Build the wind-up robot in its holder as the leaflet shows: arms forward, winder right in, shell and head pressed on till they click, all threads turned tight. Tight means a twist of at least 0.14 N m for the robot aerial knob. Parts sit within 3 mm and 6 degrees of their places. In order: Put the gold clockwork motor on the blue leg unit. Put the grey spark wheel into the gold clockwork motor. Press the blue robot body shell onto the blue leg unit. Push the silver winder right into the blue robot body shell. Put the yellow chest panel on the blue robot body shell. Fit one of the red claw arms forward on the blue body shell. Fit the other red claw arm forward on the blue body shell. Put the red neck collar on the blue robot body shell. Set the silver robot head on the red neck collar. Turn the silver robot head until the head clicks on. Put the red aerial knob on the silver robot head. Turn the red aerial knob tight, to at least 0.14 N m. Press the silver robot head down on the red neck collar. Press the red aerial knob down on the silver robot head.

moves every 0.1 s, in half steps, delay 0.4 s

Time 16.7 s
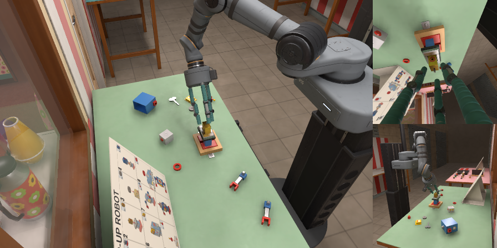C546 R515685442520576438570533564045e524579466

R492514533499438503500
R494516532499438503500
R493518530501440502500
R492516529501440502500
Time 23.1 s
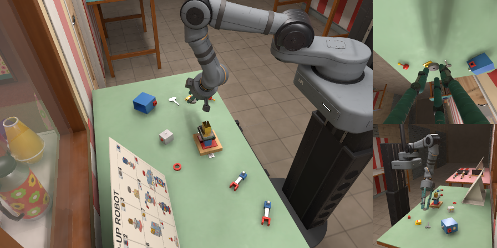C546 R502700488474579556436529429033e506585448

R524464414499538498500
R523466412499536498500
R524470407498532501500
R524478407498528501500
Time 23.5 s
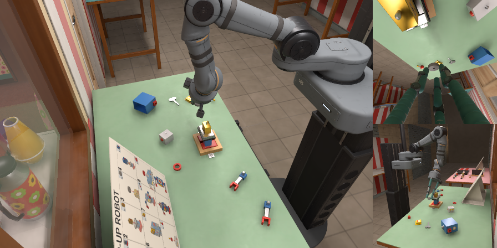C546 R509686466495578562416530455033e511568418

R519502432499518498500
R510524461
R503522485
R500508496498502501500
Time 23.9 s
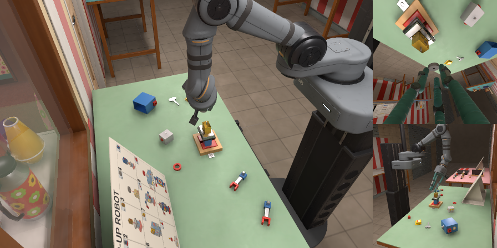C546 R514679447510579561407530477033e517562402

hold
hold
R500502500
R497506499499500498500
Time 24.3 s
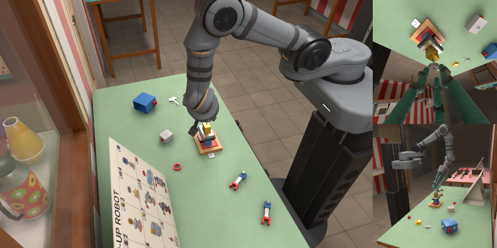C546 R516682440514578560406531483033e516566398

R496508497
R499510498
R500510500
R500510500
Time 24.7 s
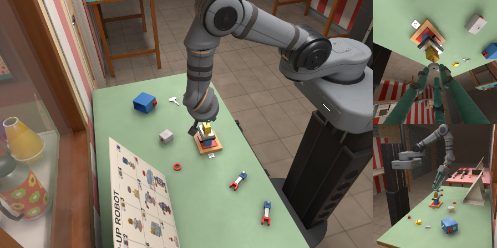C546 R516682440514579560406530483033e516566398

R500512500
R500512500
R499512498
R499510498
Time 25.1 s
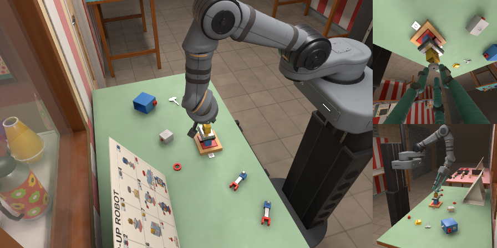C546 R516684440515579560406531483033e515568398

R500510500
hold
hold
R500500500
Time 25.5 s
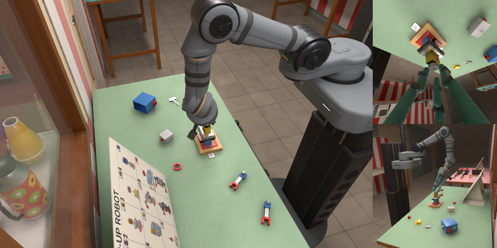C546 R515687439515579560406531483033e514570398

hold
hold
hold
hold
hold
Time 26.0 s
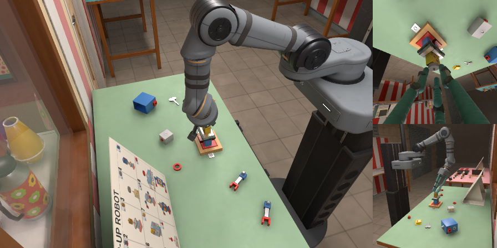C546 R516688440515579560406531483033e514571398

R500500500500500500516
hold
hold
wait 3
R499494498
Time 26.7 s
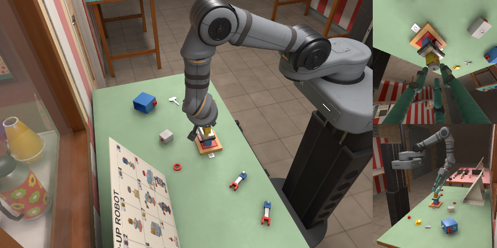C546 R516688440515579560406531483042e514571398

R499484494
R497472490
R498458487
R499446489
R499438494
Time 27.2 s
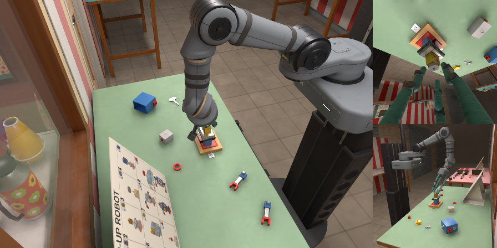C546 R515687439515579560406531483049e515569397

R499450498
R500476500
hold
hold
